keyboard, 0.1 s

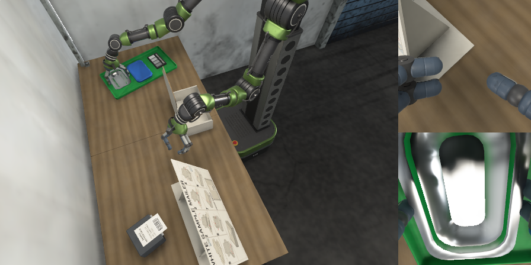R -554 1079 1059, 3 100 -4, 81 0 58, 102, tips 0 -59 146, 12 60 147, -12 60 147. L -151 938 471, -15 75 -65, -89 18 42, 40, tips 0 29 130, 12 -28 131, -12 -28 130. Base. Camera 1114, -4 86 52, 100 5 0

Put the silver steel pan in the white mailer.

R> r4 x15
